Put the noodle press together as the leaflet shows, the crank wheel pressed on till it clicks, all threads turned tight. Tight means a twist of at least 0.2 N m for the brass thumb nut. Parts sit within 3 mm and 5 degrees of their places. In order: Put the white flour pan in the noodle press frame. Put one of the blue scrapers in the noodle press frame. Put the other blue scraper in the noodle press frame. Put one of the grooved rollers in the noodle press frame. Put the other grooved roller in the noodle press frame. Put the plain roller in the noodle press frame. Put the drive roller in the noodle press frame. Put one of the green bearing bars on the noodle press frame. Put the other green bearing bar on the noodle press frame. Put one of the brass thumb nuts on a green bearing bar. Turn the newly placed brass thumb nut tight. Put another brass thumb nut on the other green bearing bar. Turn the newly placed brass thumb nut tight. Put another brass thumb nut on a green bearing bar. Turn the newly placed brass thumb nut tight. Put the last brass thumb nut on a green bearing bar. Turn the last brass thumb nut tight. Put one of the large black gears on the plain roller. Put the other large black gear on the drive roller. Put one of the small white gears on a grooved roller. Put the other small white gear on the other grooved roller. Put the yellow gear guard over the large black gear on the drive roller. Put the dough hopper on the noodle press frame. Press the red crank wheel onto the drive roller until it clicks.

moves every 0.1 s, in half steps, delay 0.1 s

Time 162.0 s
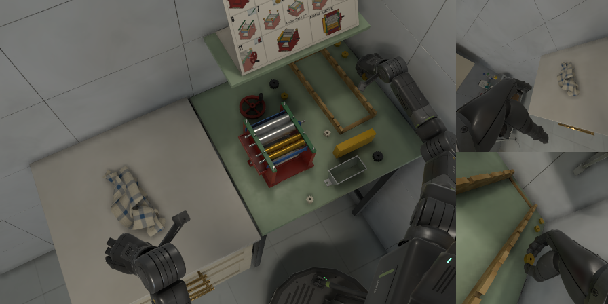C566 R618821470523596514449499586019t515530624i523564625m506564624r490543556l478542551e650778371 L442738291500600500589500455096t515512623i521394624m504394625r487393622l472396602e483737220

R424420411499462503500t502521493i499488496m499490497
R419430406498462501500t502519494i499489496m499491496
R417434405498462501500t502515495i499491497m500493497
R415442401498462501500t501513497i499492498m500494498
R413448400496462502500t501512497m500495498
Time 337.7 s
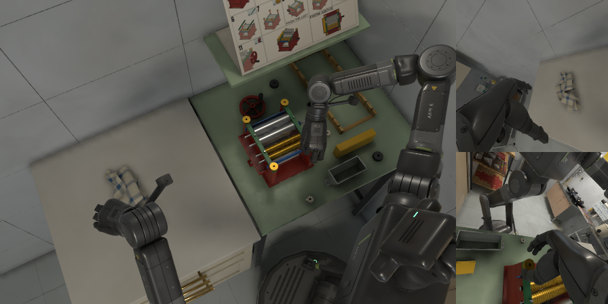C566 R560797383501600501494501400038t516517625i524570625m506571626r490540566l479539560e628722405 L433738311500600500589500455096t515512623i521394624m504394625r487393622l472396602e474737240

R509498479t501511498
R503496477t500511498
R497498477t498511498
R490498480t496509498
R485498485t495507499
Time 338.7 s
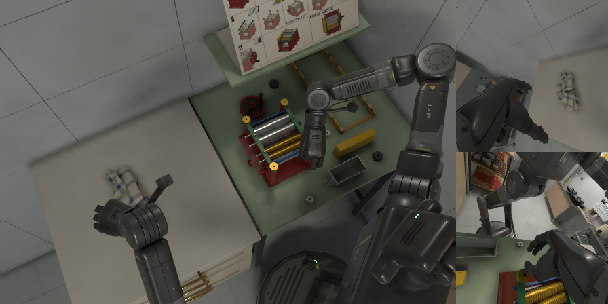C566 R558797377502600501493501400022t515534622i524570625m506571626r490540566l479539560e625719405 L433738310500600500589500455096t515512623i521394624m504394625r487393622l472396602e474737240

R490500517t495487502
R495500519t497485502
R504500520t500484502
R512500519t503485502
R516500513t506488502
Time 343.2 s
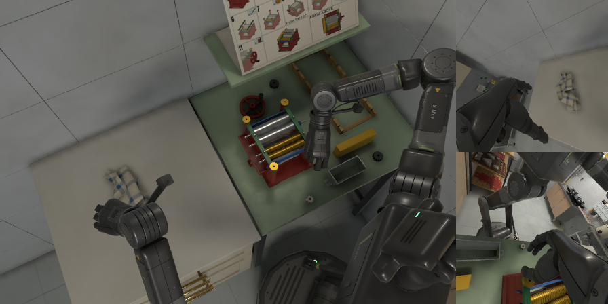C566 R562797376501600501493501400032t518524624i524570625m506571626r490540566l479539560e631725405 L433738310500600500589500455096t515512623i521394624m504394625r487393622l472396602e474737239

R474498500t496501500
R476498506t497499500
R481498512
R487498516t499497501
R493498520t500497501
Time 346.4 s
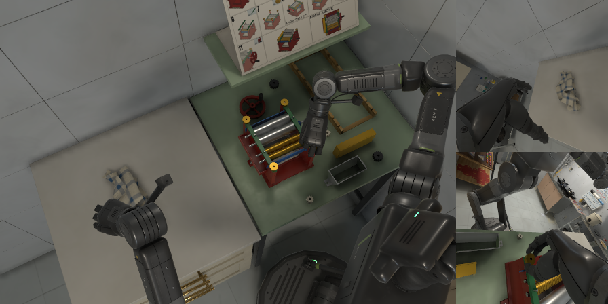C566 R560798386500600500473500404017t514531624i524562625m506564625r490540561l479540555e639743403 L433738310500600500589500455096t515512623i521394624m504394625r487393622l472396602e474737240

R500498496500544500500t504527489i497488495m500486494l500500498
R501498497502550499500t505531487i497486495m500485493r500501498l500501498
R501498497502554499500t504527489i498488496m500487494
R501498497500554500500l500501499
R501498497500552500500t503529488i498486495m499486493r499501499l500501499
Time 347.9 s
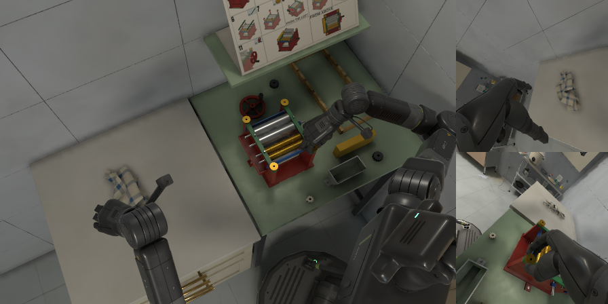C566 R560798386500600500410500456017t515531624i523562625m505564625r490543556l478542551e652773386 L433738310500600500589500455096t515512623i521394624m504394625r487393622l472396602e474737240

hold
Rt502512497i499494499m500494498
Rt499500500i500499500m500499500
Rt500499500i500501500m500501500
Rt500499500i500501500m500501500
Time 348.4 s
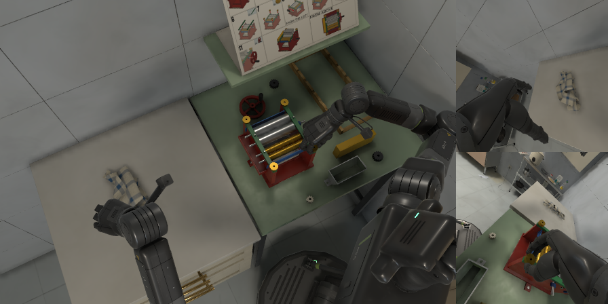C566 R560798386500600500410500456020t515529624i524563625m505565625r490543556l478542551e652773386 L433738310500600500589500455096t515512623i521394624m504394625r487393622l472396602e474737240

R501498497t500498500i500502500m500502500
Rt500498500i500502500m500502500
Rt500495500i500505500m500505500r500498504l500498502
Rm501504500l500499503
Rm501501500r500498507l501498506
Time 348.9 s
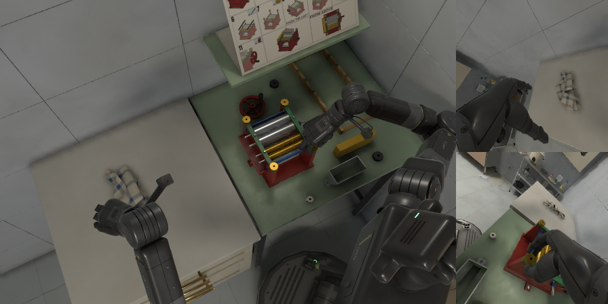C566 R560798386500600500410500456028t515525624i524568625m505570625r490542558l478541552e652773386 L433738310500600500589500455096t515512623i521394624m504394625r487393622l472396602e474737240

Rl500500504
Rr500500504l500500502
Rr500500502l500500502
Rr500500502
hold
Rr500500501l501500501
R499498498500496500500
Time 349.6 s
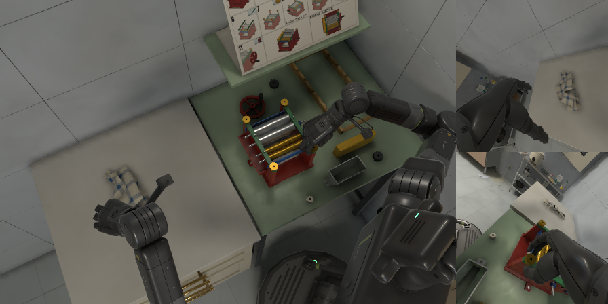C566 R560798386500600500410500456031t515524624i524569625m506570625r490541565l478540558e652773386 L433738310500600500589500455096t515512623i521394624m504394625r487393622l472396602e474737240

R499498498500482500500l500499501
R499498498500466500500e489472524
R501498497502452499500
R499498498500448500500
R499496498500446500500
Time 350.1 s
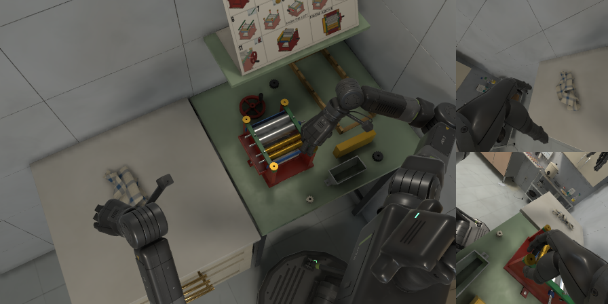C566 R560798386500600500424500435031t515524624i524569625m506570625r490540566l478539560e650769390 L433738310500600500589500455096t515512623i521394624m504394625r487393622l472396602e474737240

R499496498500446500500
R501498497500446500500
R499498498500446500500
R501498497500452500500e462388538
R502496499500458500500
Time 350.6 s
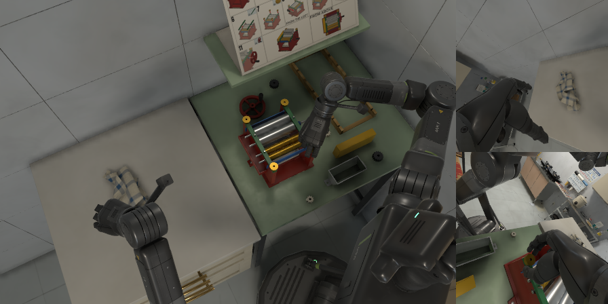C566 R559798386500600500464500407031t515524624i524569625m506570625r490540566l478539560e640749402 L433738310500600500589500455096t515512623i521394624m504394625r487393622l472396602e474737240

R502498499500462500500
R500498500500462500500
R498498496500464500500
R499498498501476502500
hold
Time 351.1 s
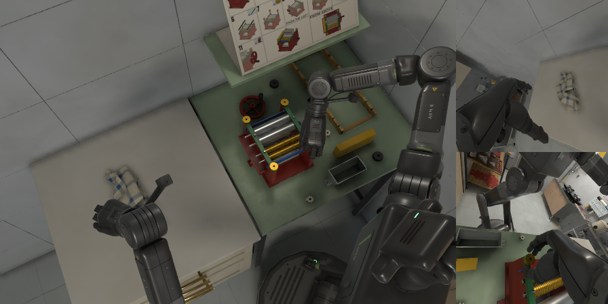C566 R559798386501600500493500400031t515524624i524570625m506570625r490540566l478539560e628722405 L432738310500600500589500455096t515512623i521394624m504394625r487393622l472396602e474737240

R503498497500498500500
R503496497
hold
hold
hold
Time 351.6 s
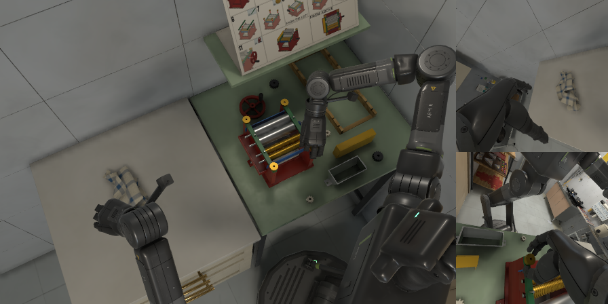C566 R560798386501600500494500400031t515524624i524569625m506570625r490540566l478539560e628722405 L433738310500600500589500455096t515512623i521394624m504394625r487393622l472396602e474737240

hold
R501498497
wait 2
Rt500501500
R503500497501500502500t500500501i500499500m500499500
Rt500504500i500495500m500495500
Rt500505500i500495500m500495500
Rt500506500i500494500m500495500
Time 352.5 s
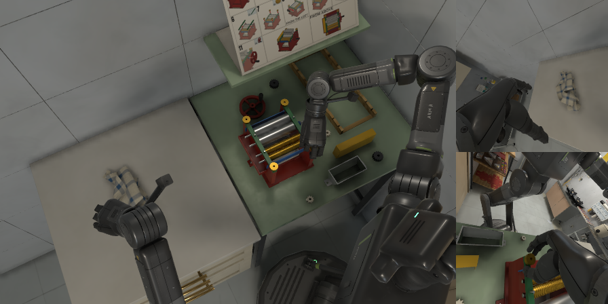C566 R560798386500600500494500400029t515524625i524568626m506568625r490540566l478539560e629723405 L433738310500600500589500455096t515512623i521394624m504394625r487393622l472396602e474737240

Ri500494500
Rt500499500i500494500m500500499
Rt501508498i499496499m500495498
Rt502522492i498490496m499489495r500500498l501501498
Rt503527490i498488495m499487495r500500497
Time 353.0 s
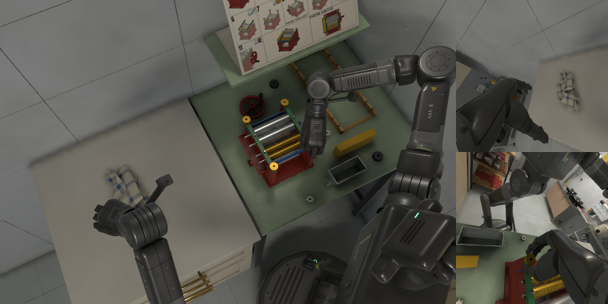C566 R560798386500600500494500400019t515529624i524562626m506564625r490540566l478539559e629723405 L433738310500600500589500455096t515512623i521394624m504394625r487393622l472396602e474737240

R501498497500512500500t502525491i498488495l501501497
R501496497500528500500i498487495m500487495r500500497
R501496497500542500500r500500497l500500498e566614487
R500496496501548502500t503526490m500486494r500500497l500500498e570674475
R498498496501554502500t504526490m499485494r500500497l500500498
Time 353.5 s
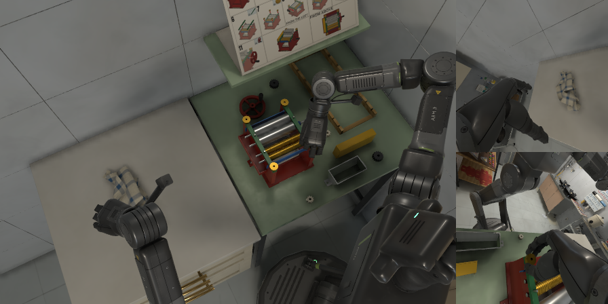C566 R560798386500600500478500402017t514531624i525561625m506564625r490541562l479540556e636732404 L432738310500600500589500455096t515512623i521394624m504394625r487393622l472396602e474737240

R501496497500558500500t504529488i497487495m499485494l500501498
R501496497501558497500t504530488i496486495m499484493r500501497l500501498
R499496498502556499500t504532486i496485494m499482492l500501498
R499498498502554499500l500501498
R499498498500550500500t505533485i497483494r499501499
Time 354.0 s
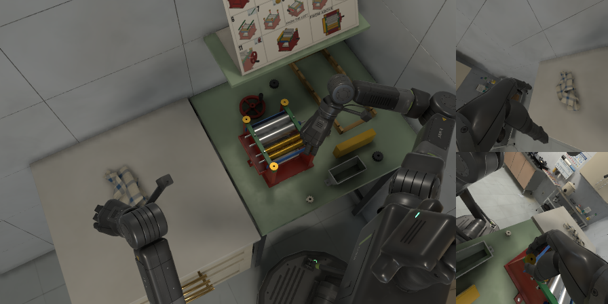C566 R560798386500600500433500426017t514531624i524561625m506564625r490541557l478541552e648766393 L432738310500600500589500455096t515512623i521394624m504394625r487393622l472396602e474737240

R499496498500544500500t505534485
R499496498500540500500i497483493m499481491r500501499
R499498498500534500500r500501499
R500498500500524500500
hold
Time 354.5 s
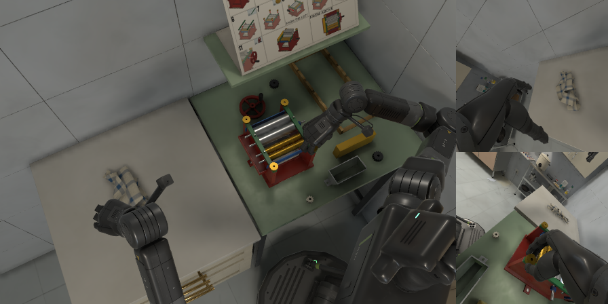C566 R560798386500600500413500451016t513531624i523560625m506564625r490542556l478542551e652772387 L433738310500600500589500455096t515512623i521394624m504394625r487393622l472396602e474737240

hold
R498496501502500499500t508532486i498485494m500482492
Rt504516495i499493498m500491497
R500498500t499500500i499500500m499500500
Rt499499500i499501500m499501500
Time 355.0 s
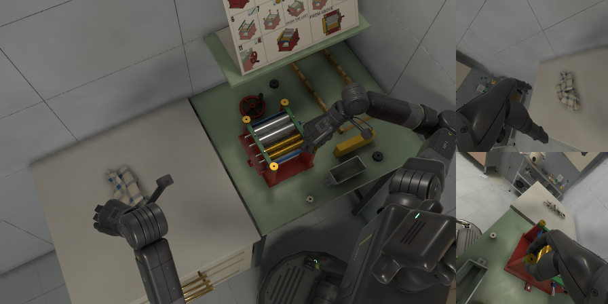C566 R560798386500600500410500456017t513530624i524561625m507565626r490543556l478542551e652772386 L433738310500600500589500455096t515512623i521394624m504394625r487393622l472396602e474737240

R500498500t500499500i499501500m499501500
Rt500499499i500501499m500501499
Rt500497499i500502499m500503499
Rt501494500i500507500m500506500r500498503l500500502
Rt502495501i500507500m500504500r500498506l501498505
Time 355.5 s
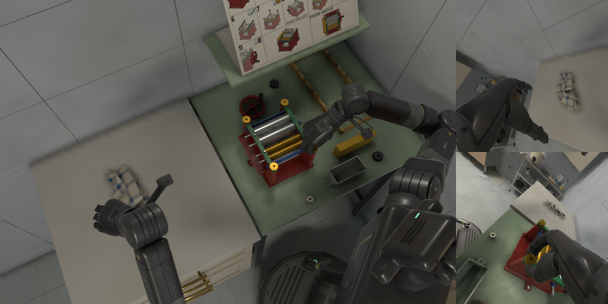C566 R560798386500600501410500456023t512528623i524564625m506568625r490543556l478542551e652772386 L433738310500600500589500455096t515512623i521394624m504394625r487393622l472396602e474737240

Rt502498501m500501500r500498506l500499503
Ri500501500m500498500r500500503l501498505
Rr500500502
Rt501500500i500499500r500500502
Rr500500502l500500502
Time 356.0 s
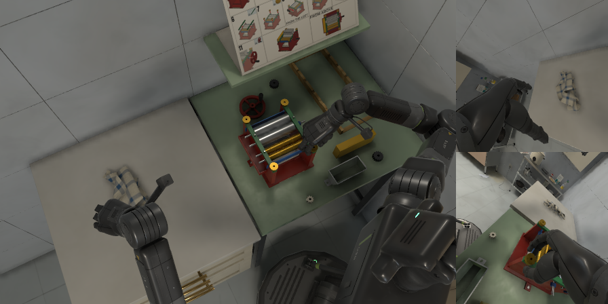C566 R560798386500600501410500456032t514524624i524571625m506570625r490540562l479539557e652772387 L433738310500600500589500455096t515512623i521394624m504394625r487393622l472396602e474737240

Rr500500502
Rr500500502
R501498497500496500500
R501498497500480500500
R499498498500464500500
R499496498500452500500
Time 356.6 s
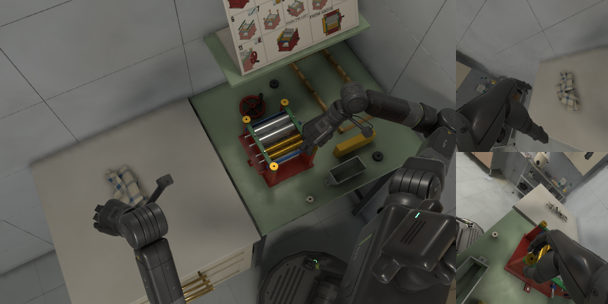C566 R560798386500600500414500448031t515524624i524570625m506570625r490540566l479539559e652772387 L433738310500600500589500455096t515512623i521394624m504394625r487393622l472396602e474737240

R499496498500448500500
R499496498500446500500e473448539
R500498500500446500500
R499498498500446500500
R501498497500446500500
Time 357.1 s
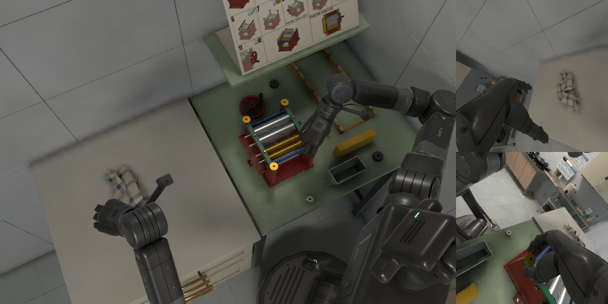C566 R560798386500600500445500416031t515524624i524570625m506570625r490540566l479539559e646761396 L433738310500600500589500455096t515512623i521394624m504394625r487393622l472396602e474737240

R501496497500448500500e459372541
R502496499500450500500
R502496499500454500500
R499498498500460500500
R498498496500472500500
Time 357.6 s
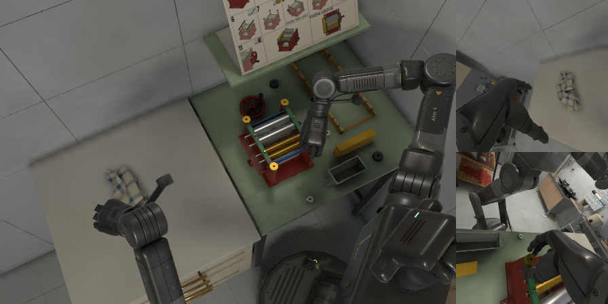C566 R560798386501600500485500401031t515524624i524570625m506570625r490540566l479539559e634730404 L433738310500600500589500455096t515512623i521394624m504394625r487393622l472396602e474737240

hold
hold
hold
hold
hold
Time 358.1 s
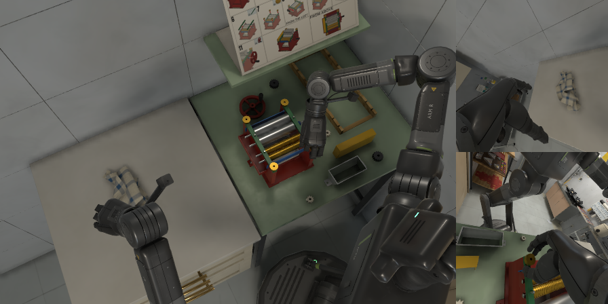C566 R560798386500600500493500400031t515524624i524570625m506570625r490540566l479539559e629724405 L433738310500600500589500455096t515512623i521394624m504394625r487393622l472396602e474737240

hold
Rt500501500i500499500
R502498499t500503500i500498500m500497500
Rt500505500i500496500m500495500
Rt500505500i500496500m500495500
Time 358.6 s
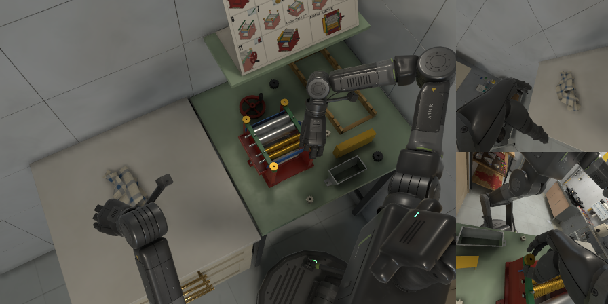C566 R560798386501600500493500400028t515525624i524569625m506568625r490540566l479539559e629724405 L433738310500600500589500455096t515512623i521394624m504394625r487393622l472396602e474737240

R501498497t500505500i500496500m500495500
Rt500504500i500496500m501500500
Rt500499500i500496500
Rt500502499i499500500m500497499
Rt501516495i499494498m499490496r500500499l500500499
Rt503529490i498488496m499485494r500500497l501500497
R501498497t504536484i498483494m499481492
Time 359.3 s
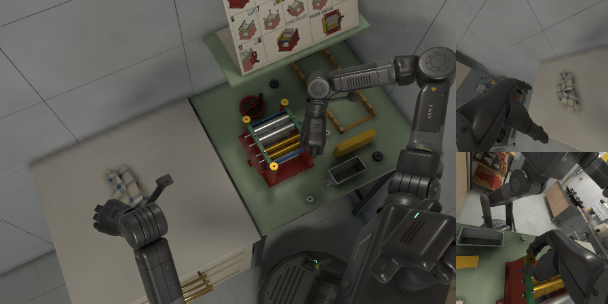C566 R560798386501600500493500400020t515530624i523564625m506565626r490540566l478539559e629724405 L433738310500600500589500455096t515512623i521394624m504394625r487393622l472396602e474737240

R501498497501502502500m499481492r500500497l501501497
R501498497501518502500r500500497l501500498
R503496497500538500500t502533485i497483494l500500498e556582489
R500498496500552500500m501481491r500500497l500500498e570650480
R498498494500558500500e561676466
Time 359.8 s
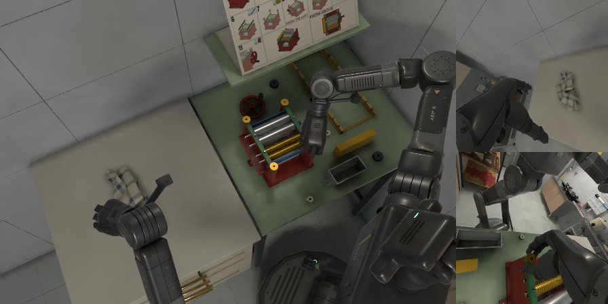C566 R560798386500600500482500402016t515532624i524562625m505564626r490540561l479540555e634731404 L432738310500600500589500455096t515512623i521394624m504394625r487393622l472396602e474737240

R498498496500562500500t505534484i498486494r500501497l500501498
R498498496502562499500
R497498497502558499500t509534485i497488495m496479490l500501498
R497498499502554499500t511534485m496478490r500501499
R497498499501552502500
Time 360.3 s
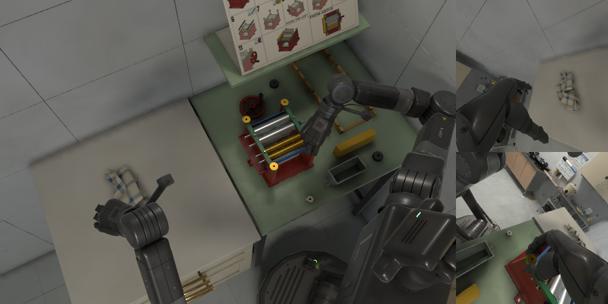C566 R560798386501600500434500425016t510532624i524560624m506566626r490541557l478541552e648765393 L433738310500600500589500455096t515512623i521394624m504394625r487393622l472396602e474737239

R496496502501548502500t512534484r499501499l500501499
R496498502500542500500e520518476
R496498502502536499500
R496496502502528499500t513534484m499478489r500501499
hold
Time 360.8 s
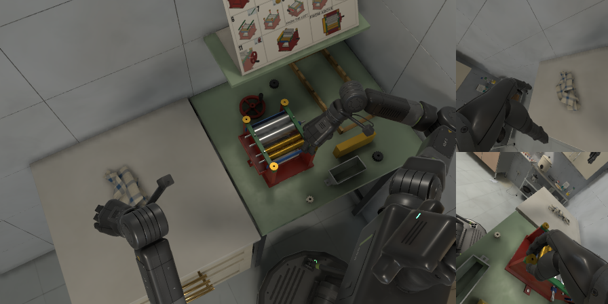C566 R560798385500600500414500449016t510532624i523559624m506566626r490542556l478542551e652771388 L433738310500600500589500455096t515512623i521394624m504394625r487393622l472396602e474737240

hold
Rt515534484m497477489
hold
R497498503
Rt515535483m494476488
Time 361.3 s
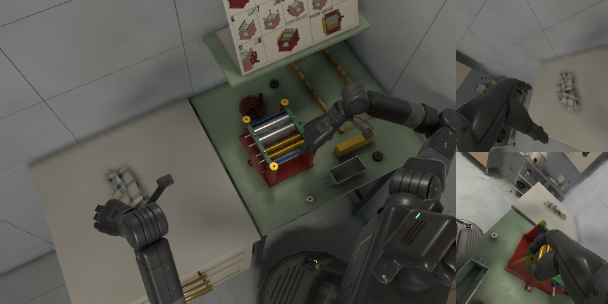C566 R560798385500600500411500455016t511532624i523560624m511566626r490543556l478542551e653771387 L433738310500600500589500455096t515512623i521394624m504394625r487393622l472396602e474737240

Rt512527489i498491497m494480491
Rt504510498i499497499m498493498
Rt499500500i500501500m503500500
Rt499499500i500502500m502501500
Rt500499500i500502500m502501500
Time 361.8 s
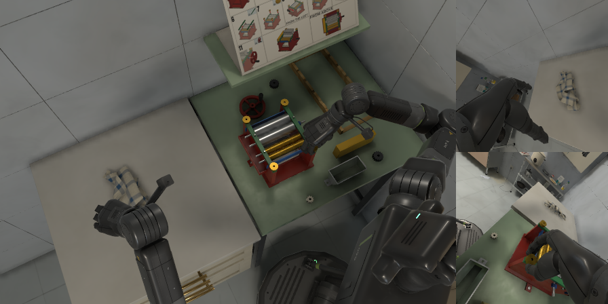C566 R560798386500600500411500455020t511530624i524562624m511567626r490543556l478542551e652771387 L433738310500600500589500455096t515512623i521394624m504394625r487393622l472396602e474737240

Rt500498500i500502500m501502500
Rt501494499i500505500m500505499r500499501l500499501
Rt502493500i499508501m498505499r500499502
Rt503496500i499509500m496501499r500498506l501498505
Ri500505500m496498500r500499504l501499504
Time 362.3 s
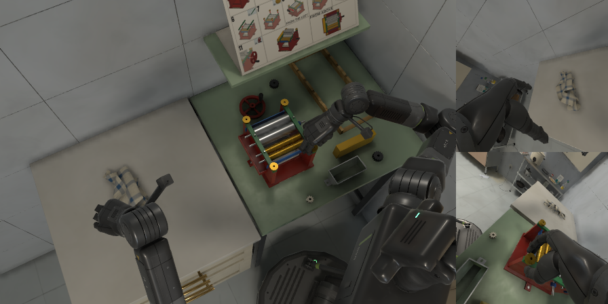C566 R560798386500600500411500455032t513524624i524569625m510573625r490542557l478541552e652771387 L433738310500600500589500455096t515512623i521394624m504394625r487393622l472396602e474737240

Ri500499500l501499506
Rr500500505
Rl500499503
Rr500500504
Rl500500501
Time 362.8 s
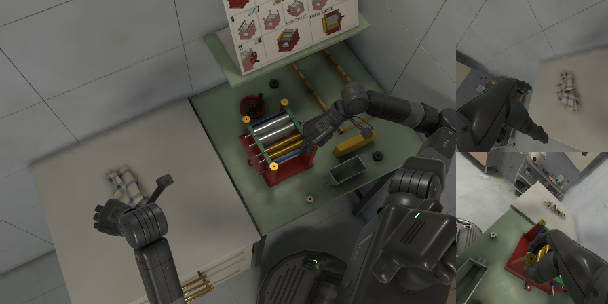C566 R560798386500600500411500455032t514523624i523570625m507570625r490540566l478539559e652771387 L433738310500600500589500455096t515512623i521394624m504394625r487393622l472396602e474737240

hold
R501496497500490500500
R499496498500474500500
R499498498500458500500
R499498498500450500500
R499498498500448500500
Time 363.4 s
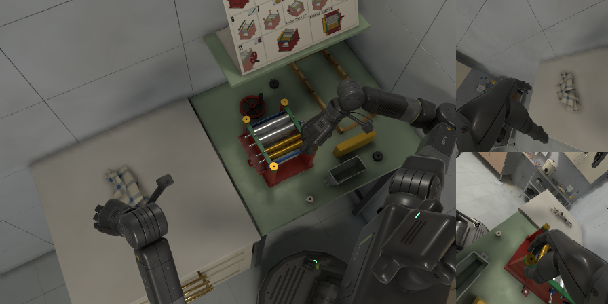C566 R560798386500600500424500435032t514523624i523570625m507570625r490541566l478539559e649767391 L433738310500600500589500455096t515512623i521394624m504394625r487393622l472396602e474737240

R499496498500446500500
R499496498500446500500
R499496498500446500500e465422541
R498498496500446500500
R501498497500446500500e450344541
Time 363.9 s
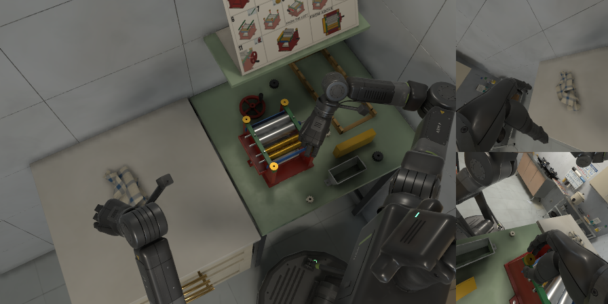C566 R559798386501600500457500410032t514523624i523570625m507570625r490541566l478539559e643755399 L433738310500600500589500455096t515512623i521394624m504394625r487393622l472396602e474737240

R502496499500450500500
R501498497500454500500
R498498496501466502500
R499498498499482503500
R502496499
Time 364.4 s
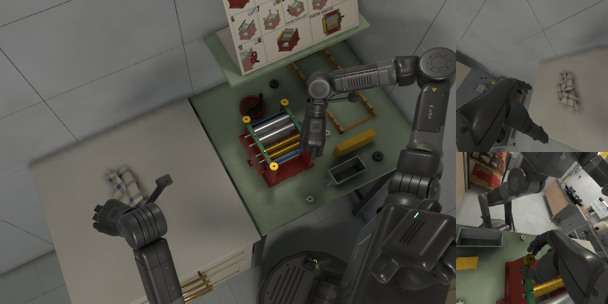C566 R559798386500600501492501400032t514523624i523570625m507570625r490541566l478539559e629725405 L432738310500600500589500455096t515512623i521394624m504394625r487393622l472396602e474737240

R504496498500500500500
hold
hold
hold
hold
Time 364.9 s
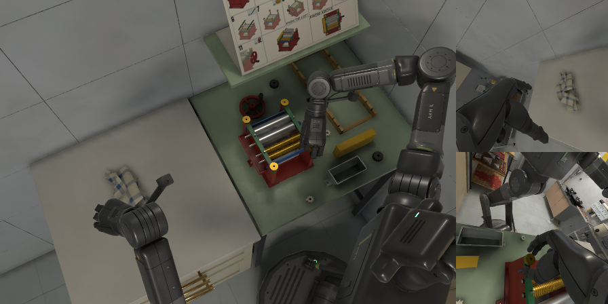C566 R559798386500600500493500400032t514523624i523570625m507570625r490541566l478539559e629724405 L433738310500600500589500455096t515512623i521394624m504394625r487393622l472396602e474737240

hold
hold
R501500497500498500500t501502500m499499500
Rt501509499i500497500m499496499r500500499l501500499
R501500497t501504500i500496500m500495500r500499500l501500500
Rt500503500i500496500m500495500
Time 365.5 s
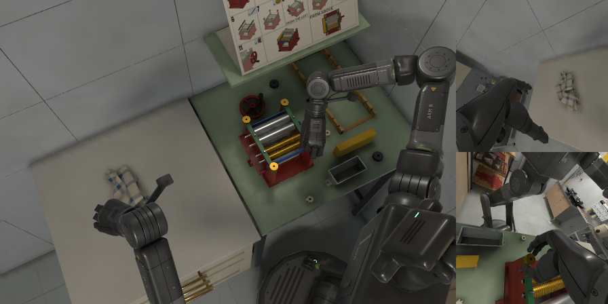C566 R559798386500600500494500400025t515528624i523568625m506568625r490540566l479539559e628724405 L433738310500600500589500455096t515512623i521394624m504394625r487393622l472396602e474737240

Rt500497500i500496500m500496500r500500501
Ri500496500m500501500
Ri500496500
Rt500501500i500499500m500498499
Rt501515497i499494498m500491497r500500498l500500499
Rt503528490i498487495m499485494r500500497l500500497
Rt504532486i498483493m499482492r500500497
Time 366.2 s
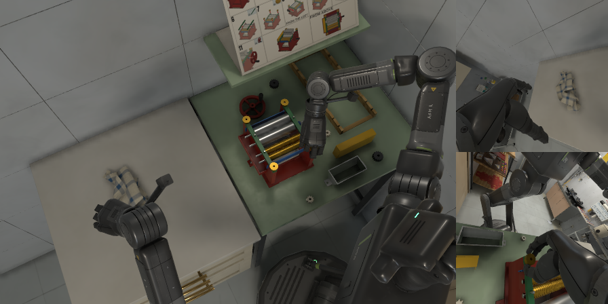C566 R560798386500600500494500400020t515529624i524563625m506565625r490540566l479539559e629724405 L433738310500600500589500455096t515512623i521394624m504394625r487393622l472396602e474737240

R501498497502502499500t503526490i498487495m499485494r500500497l501500497
R501496497502518499500t503528489i497486495m500483493r500500497
R503496497500536500500t503529488i497485495r500500497l501501498
R500496496501546502500t504530487i498485494m499482492r500500497l500500498
R500498496501546502500l500500498e558666473
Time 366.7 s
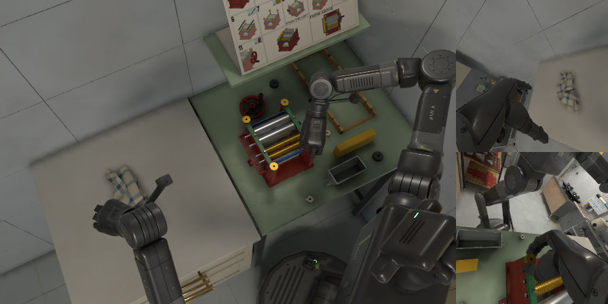C566 R560798386501600500483501401017t514531623i523561625m507565625r490540561l479540555e633729405 L432738310500600500589500455096t515512623i521394624m504394625r487393622l472396602e474737240

R498498496500546500500m499481491r500501497l500500498
R500498496500552500500
R498496496502556499500t510530487l500501498
R498496496500556500500t512530487i496488496r499501499
R497496499500554500500t515530487i496489496l500501499
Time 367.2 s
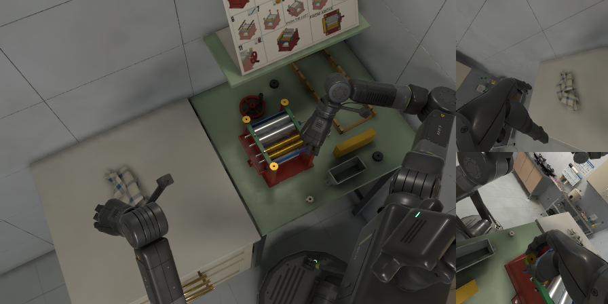C566 R560798386500600500441501420015t507532623i525558624m507564625r490541557l479540552e646764395 L433738310500600500589500455096t515512623i521394624m504394625r487393622l472396602e474737239

R497496499500550500500t517531486r500501499l500501499
R496496502503546501500t519531487r500501499
R496496502503542501500t520531486
R496496502502538499500
R496496502500528500500t522531485m498480490r500501500
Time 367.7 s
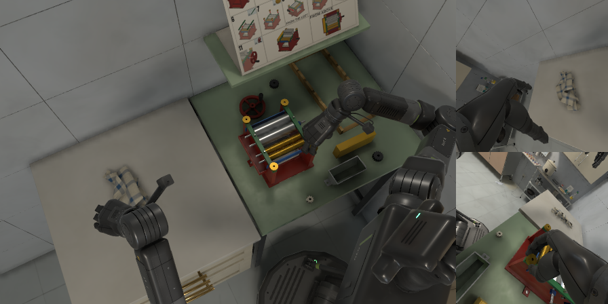C566 R560798385500600500417500444014t505532622i524558624m507565625r490542556l478542551e651771388 L433738310500600500589500455096t515512623i521394624m504394625r487393622l472396602e474737240

hold
Rt524531485i496486494
Rm500482492
Rt520530486i496480492m501488495
hold
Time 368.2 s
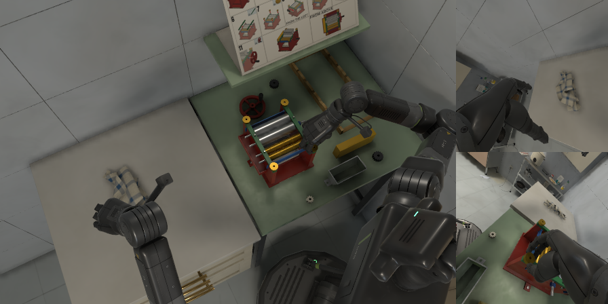C566 R559798387500600500411500455014t510533622i524564625m504559623r490543556l478542551e652773387 L432738311500600500589500455096t515512623i521394624m504394625r487393622l472396602e474737240

hold
Rt514522492i496485495m501492497
Rt504507499i498496499m500498499
Rt500499500i500501500m499500500
Ri500502500m499501500
Rt502499500i500502500m500501500
